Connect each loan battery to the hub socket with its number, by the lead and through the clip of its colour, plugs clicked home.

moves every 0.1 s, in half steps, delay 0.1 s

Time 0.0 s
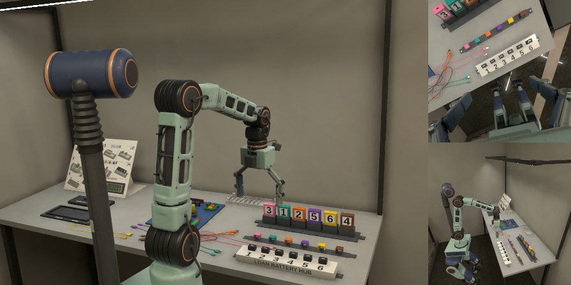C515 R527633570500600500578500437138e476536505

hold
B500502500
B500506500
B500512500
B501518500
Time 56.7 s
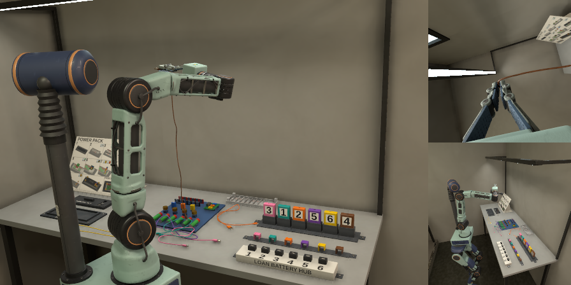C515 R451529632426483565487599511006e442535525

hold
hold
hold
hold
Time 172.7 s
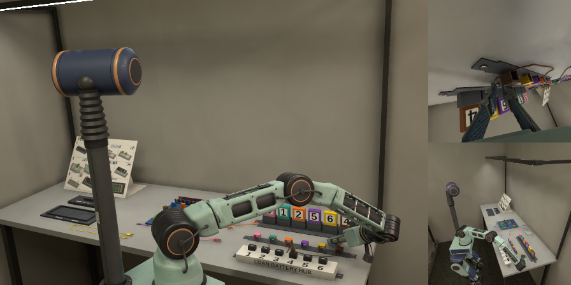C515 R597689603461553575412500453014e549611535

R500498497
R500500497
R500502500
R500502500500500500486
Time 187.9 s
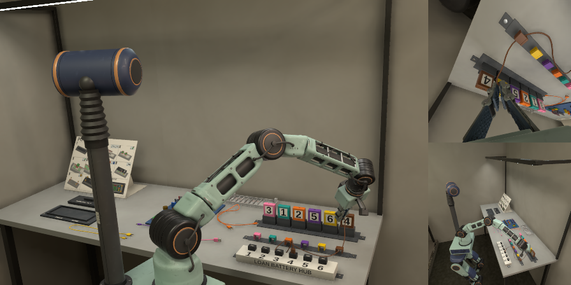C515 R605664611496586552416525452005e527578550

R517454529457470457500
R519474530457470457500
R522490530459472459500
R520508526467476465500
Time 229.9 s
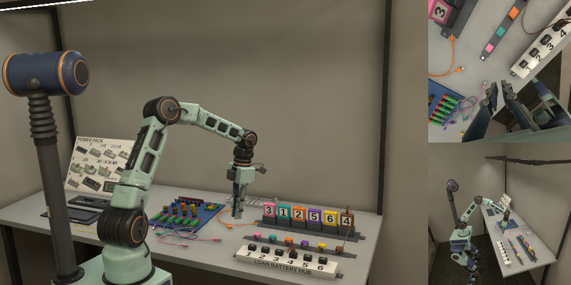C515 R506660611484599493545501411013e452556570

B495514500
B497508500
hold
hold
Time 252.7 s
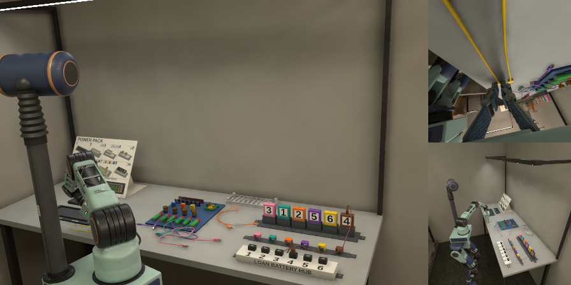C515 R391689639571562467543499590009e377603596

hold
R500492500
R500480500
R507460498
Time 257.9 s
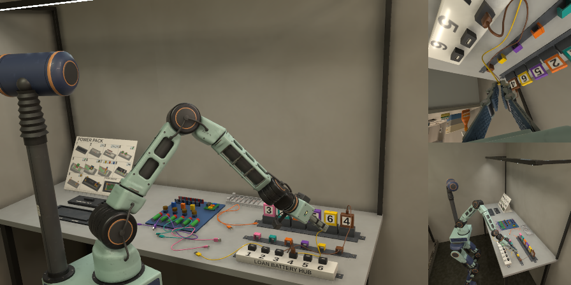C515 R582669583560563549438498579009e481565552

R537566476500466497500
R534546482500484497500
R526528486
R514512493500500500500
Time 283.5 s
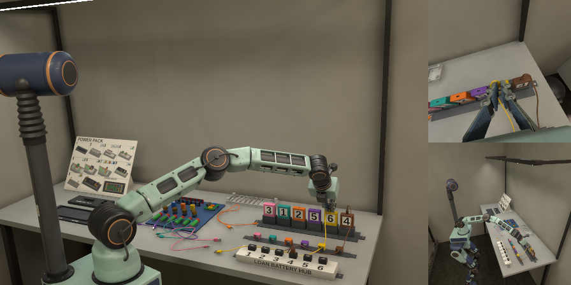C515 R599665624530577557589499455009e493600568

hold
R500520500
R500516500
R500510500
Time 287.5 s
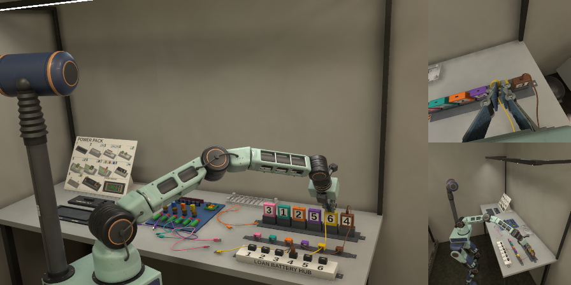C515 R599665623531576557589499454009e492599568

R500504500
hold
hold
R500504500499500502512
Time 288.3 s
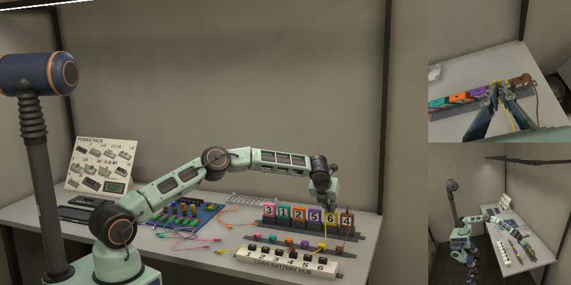C515 R599665624530577557589499454009e493599568

hold
hold
R499500502
R498498499
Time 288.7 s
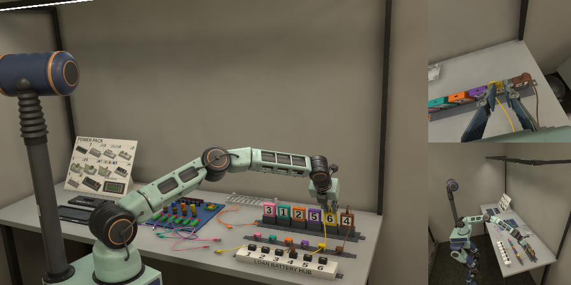C515 R599666623530577556589499454021e493599568

R497492495
R492480488
R486464477501500498500
R482450469
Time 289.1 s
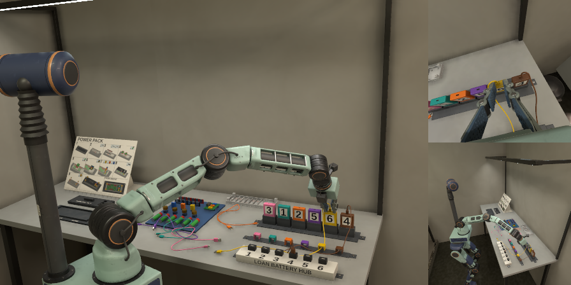C515 R598663621530577556589499454021e490594568

R484438467
R487436473500500500500
R492442482
R494460492
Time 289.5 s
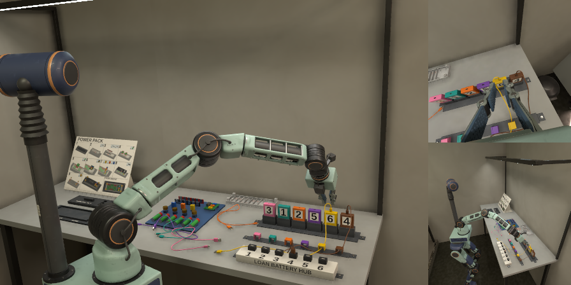C515 R594650615531576557589498454021e486584567

R500478497
R500494500
hold
hold
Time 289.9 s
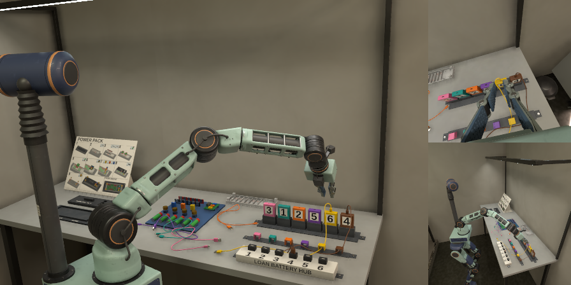C515 R594646614531576557589499454021e486583566

hold
hold
R500500503
R498502509504502501500
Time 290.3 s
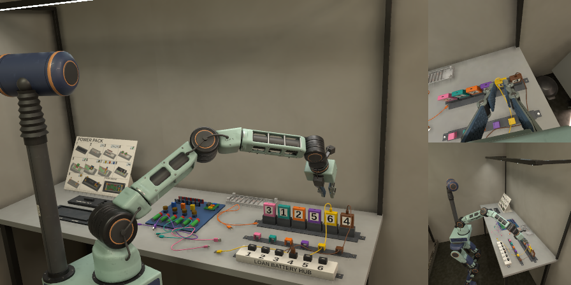C515 R594646614531576557589499454021e486583566

R494502516511504502500
R492502525516504503500
R491502532519506506500
R491502537523508507500
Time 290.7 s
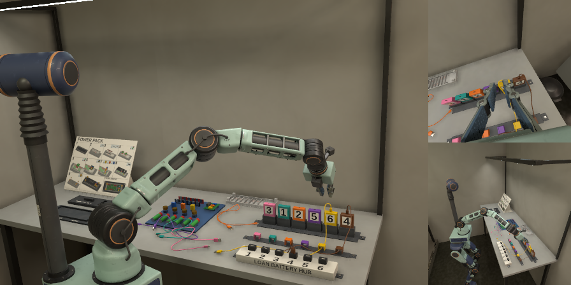C515 R593646618531571563587505452021e485582567

R487502542529510509500
R486502543532514512500
R486502546533516513500e493498508
R487502545535518515500e491500511
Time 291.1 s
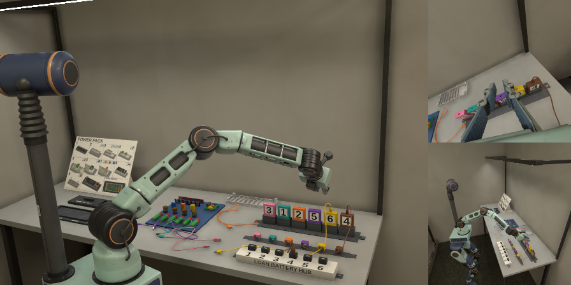C515 R590647628532559575582523447021e484581567

R491504540538524517500e493498508
R499504528536530516500e489492506
R514500512532534512500e489490504
R540494485524544505500e490484499
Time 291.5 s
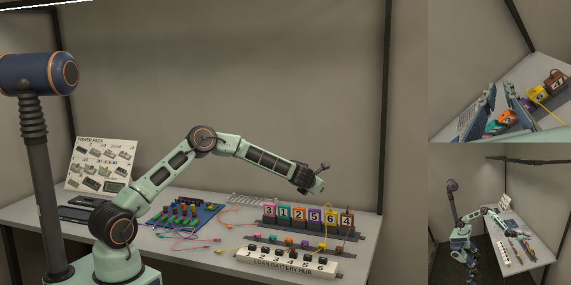C515 R589648635541541581566547442021e482580569

R573486444511556496500e487478497
R586480408495560493500e485474492
R582478385486560495500e484470488
R568482368479558500500e485470487
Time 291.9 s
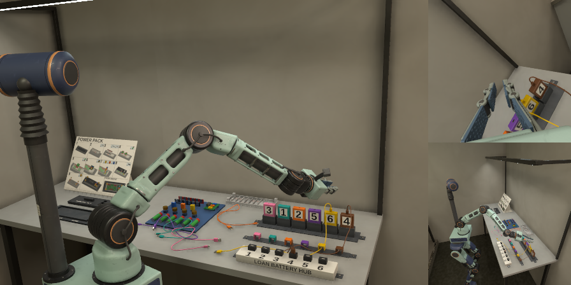C515 R604645621572536560539550423021e479574567

R545490361476556506500e482470487
R519500360477554514500e481470489
R491514365479552524500
R465524373479548533500e481472489
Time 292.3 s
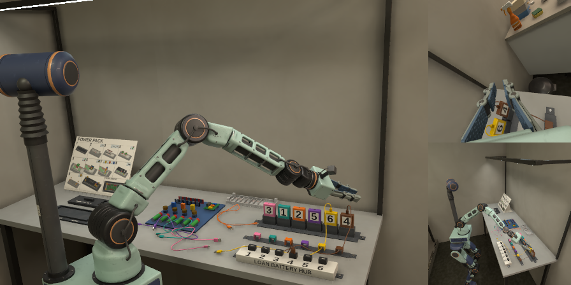C515 R611644591585549520500537407021e475568564

R439530391481540540500e482472484
R417536406486534546500e482474484
R397538429492528552500e482476487
R382534453495522554500e483476486
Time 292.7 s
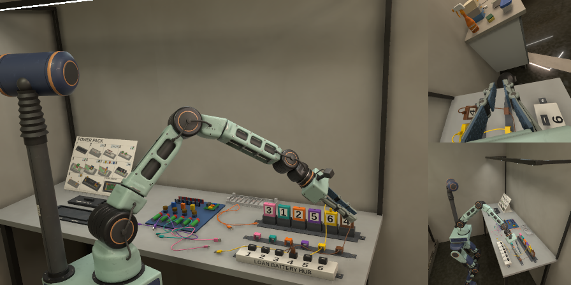C515 R596652569567574491465521409021e471562560

R375526476499516555500e485478484
R368520493507510556500e485482484
R366510510509502556500e486482485
R365496523514498554500e486482485
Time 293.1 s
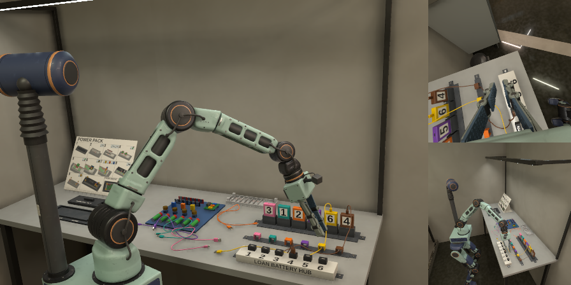C515 R567658565530595489451506413021e467556557

R372484534518496553500e489484485
R378478542520494550500e492488488
R383472549523494547500e492490491
R389468551523494544500e492494493
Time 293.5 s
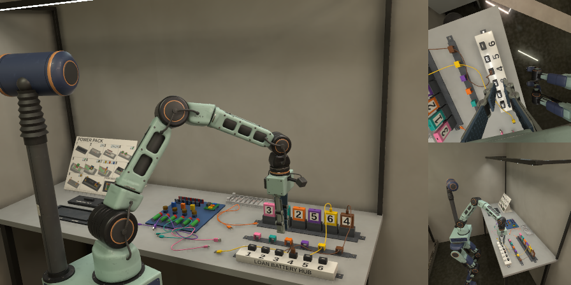C515 R539654574494600503454500411021e463553554

R397466554523496541500e495496496
R407466554521500537500e496498499
R417468549518500534500e497500500
R429470542513500530500e500500503
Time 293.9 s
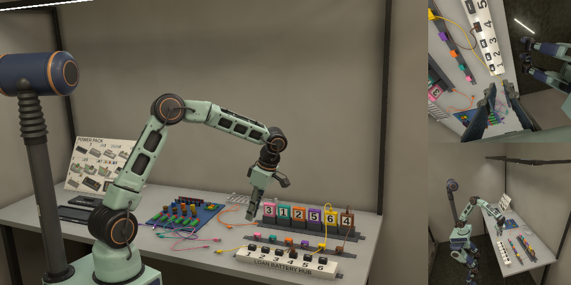C515 R516647586465592519455502410021e461551553

R447474533510502525500e500500503
R459480525510502519500e502502501
R473486516507500514500
R489492506
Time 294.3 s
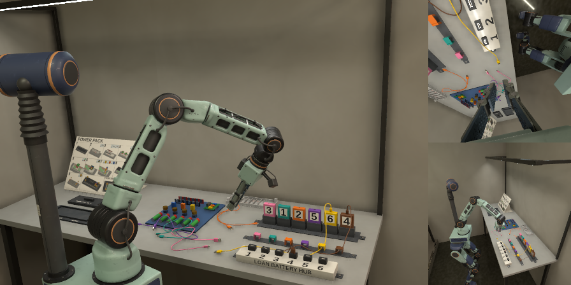C515 R505642593451583527455502411021e461551553

R499498502
hold
hold
hold
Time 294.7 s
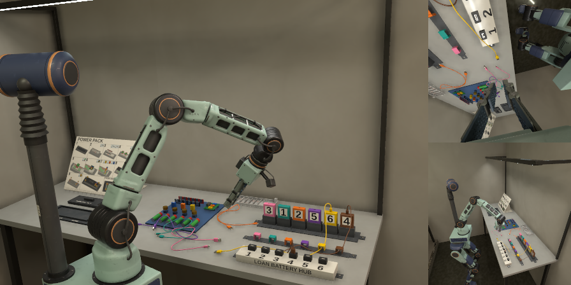C515 R504641594450582527455501411021e461552554

hold
hold
R498512499502500501503
R497530500502500504500
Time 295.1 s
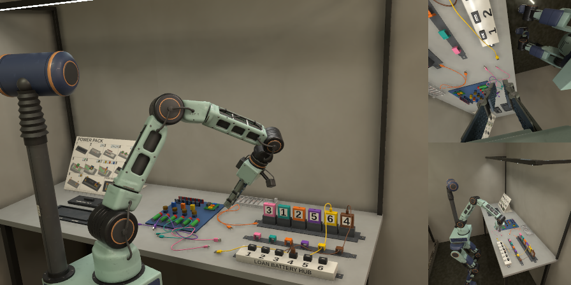C515 R504641593450582527455501411021e461552554

R497556500502500507500
R497578500502500507500
R497594500503500508500
R496598499505500510500
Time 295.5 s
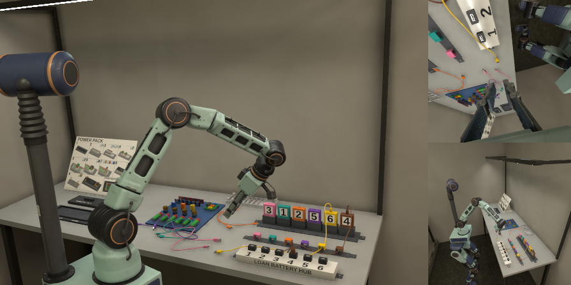C515 R503655594445579528455501411024e469558557

R494596500503500508500
R497582500503500505500
R496560499
R500538500
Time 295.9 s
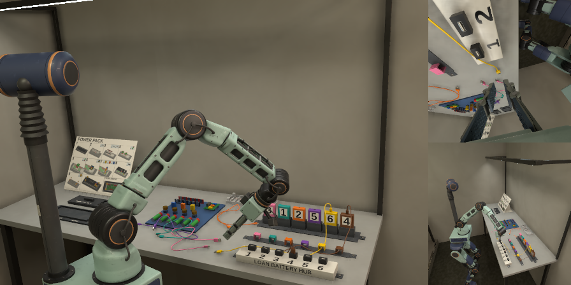C515 R502675594440574530455500411024e478568561

R497516500
R500504500500502500500
hold
R500500500
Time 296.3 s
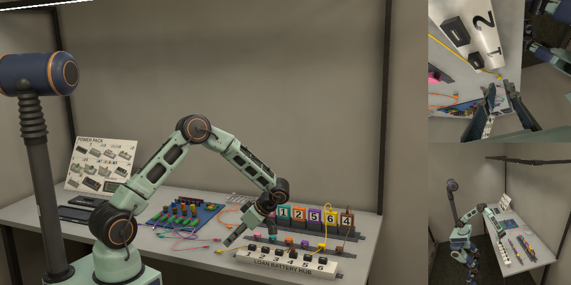C515 R502678594440574531455500411024e479569561

hold
hold
hold
hold
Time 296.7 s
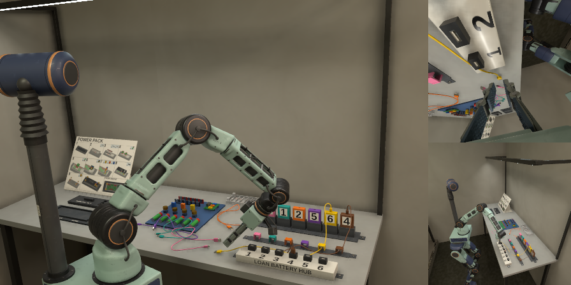C515 R502678594440574531455500411024e479569561

hold
hold
hold
hold
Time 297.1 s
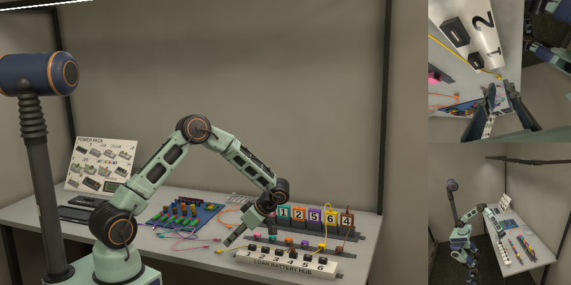C515 R502678594440574531455500411024e479569561

hold
hold
hold
hold
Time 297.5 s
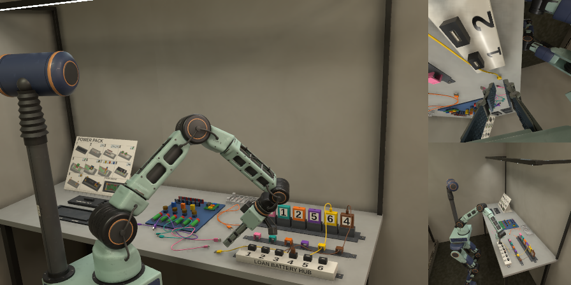C515 R502678594440574531455500411024e479569561

hold
hold
hold
hold
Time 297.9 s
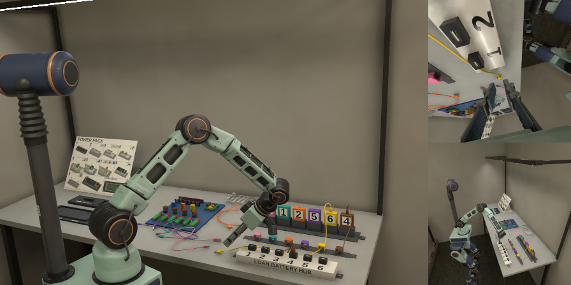C515 R502678594440574531455500411024e479569561

hold
hold
hold
hold
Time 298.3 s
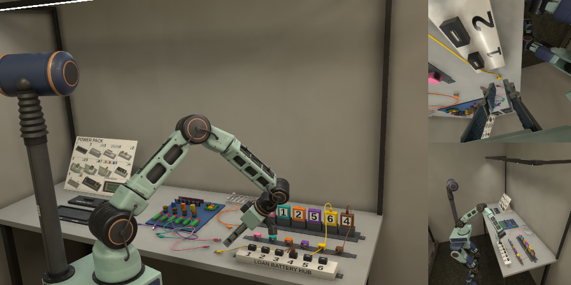C515 R502678594440574531455500411024e479569561

hold
hold
hold
R490510505503498505500
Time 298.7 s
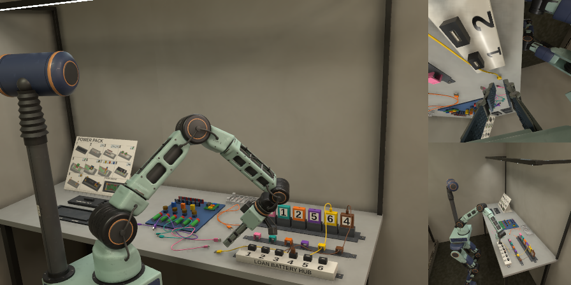C515 R502678594440574531455500411024e479569561

R479522511505498510500
R470534516507498514500e519532514
R467538516508500515500e522538514
R474532514506500511500
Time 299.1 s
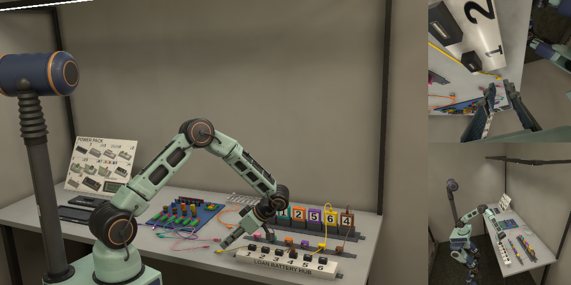C515 R497683596434568533456500410024e483576563

R483522507
R495514503
R497514500
R500512500
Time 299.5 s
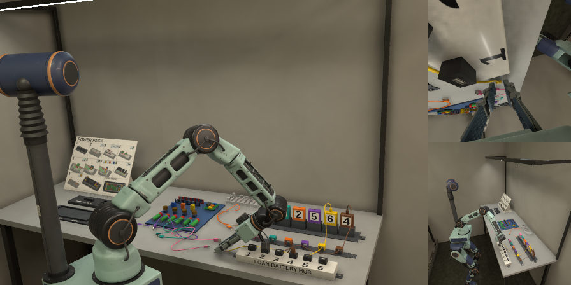C515 R494688598432565534456501410024e484578564

R500508500
R501504498500500500500
hold
hold
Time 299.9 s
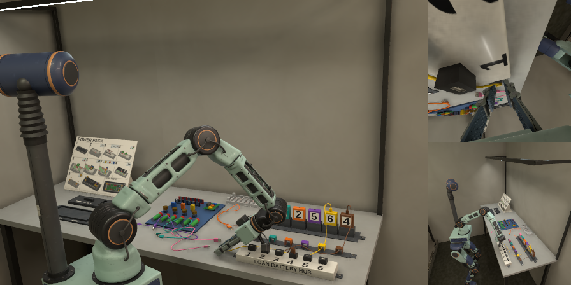C515 R494689598432564534456501410024e485579564

hold
R500502500
R500500500
hold
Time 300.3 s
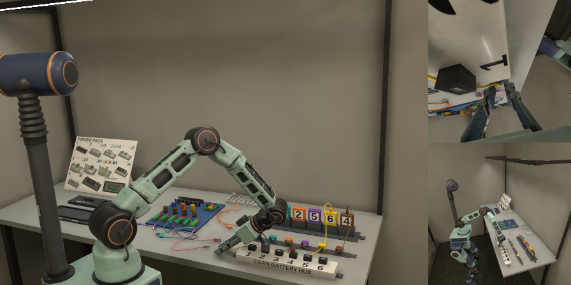C515 R494689598432564534456501410024e484579564

R501502498
R501502498500500500477
hold
hold
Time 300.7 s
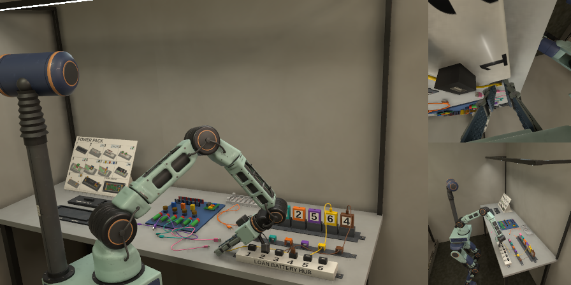C515 R494689598431564534456500410021e485579564

hold
hold
hold
hold
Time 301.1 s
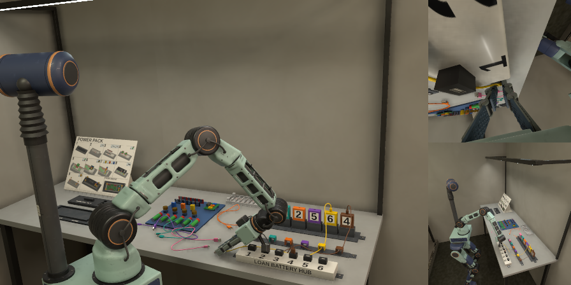C515 R494689598432564534456500410014e485579564

hold
hold
R500492503
R500480503
